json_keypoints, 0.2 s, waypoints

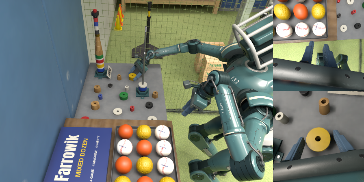R 663 -368 23, 59 39 -71, 55 -83 0, 74. L 345 249 346, 42 -6 -91, -13 -99 0, 24. Base. Camera 474 934 1030, 9 -75 -66, -99 -14 2
{"right": {"points": [592.7, -414.7, 107.7, 637.1, -328.6, 22.8, 688.9, -406.8, 22.4]}, "left": {"points": [294.9, 255.5, 454.6, 341.8, 226.8, 345.7, 347.7, 270.9, 345.7]}, "base": [0.0, 0.0, 0.000]}

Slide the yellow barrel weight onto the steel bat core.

{"right": {"points": [592.9, -415.5, 107.8, 646.5, -343.3, 22.7, 680.0, -394.0, 22.5]}, "left": {"points": [294.8, 255.5, 454.6, 341.8, 226.8, 345.7, 347.6, 270.9, 345.7]}, "base": [-0.1, -0.1, 0.000]}
